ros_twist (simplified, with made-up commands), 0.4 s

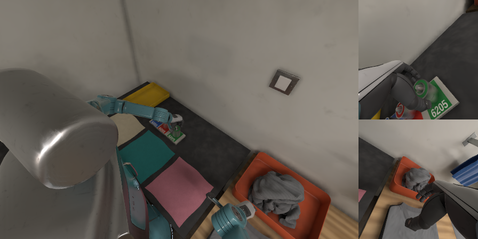R 470 -170 177, 0 0 -100, 100 0 0, 60, tips 15 9 124, 21 84 125, 4 84 125. L 425 374 78, 0 0 -100, -91 -42 0, 62, tips 15 -8 125, 21 -85 125, 4 -86 126. Base. Camera 205 -214 903, 24 60 -76, 93 -36 1

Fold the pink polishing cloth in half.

right_twist: {linear: {x: 0.000, y: 0.000, z: 0.000}, angular: {x: 0.00, y: 0.00, z: 0.00}}
right_gripper: {position: 0.060}
right_thumb: {thumb_x: 0.000, thumb_y: 0.000, thumb_z: 0.000}
right_index: {index_x: 0.000, index_y: 0.000, index_z: 0.000}
right_middle: {middle_x: 0.000, middle_y: 0.000, middle_z: 0.000}
left_twist: {linear: {x: 0.000, y: 0.000, z: 0.088}, angular: {x: 0.00, y: 0.00, z: 0.00}}
left_gripper: {position: 0.063}
left_thumb: {thumb_x: 0.000, thumb_y: 0.000, thumb_z: 0.000}
left_index: {index_x: 0.000, index_y: 0.000, index_z: 0.000}
left_middle: {middle_x: 0.000, middle_y: 0.000, middle_z: 0.000}
cmd_vel: {linear: {x: 0.000, y: 0.000}, angular: {z: 0.000}}
